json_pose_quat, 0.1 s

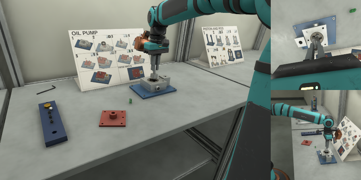R 553 -336 117, 0 0 -100, 31 95 0, 11. Camera 120 297 375, 59 -67 -45, -74 -67 3
{"arm": {"position": [0.553, -0.336, 0.117], "rotation": [0.001, -0.156, -0.988, 0.001], "gripper": 0.011}}

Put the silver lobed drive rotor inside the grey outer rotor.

{"arm": {"position": [0.552, -0.335, 0.114], "gripper": 0.000}}
